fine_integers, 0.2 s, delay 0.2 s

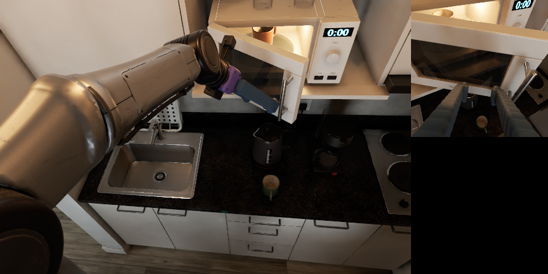R 662 -237 658, 55 -34 -76, -54 -84 -1, 62. Camera 5 -210 1273, 62 16 -77, 12 -99 -10
66169,-23677,65813,26773,-7842,9828,6183

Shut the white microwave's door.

72005,-27514,65745,26501,-8029,9972,6183
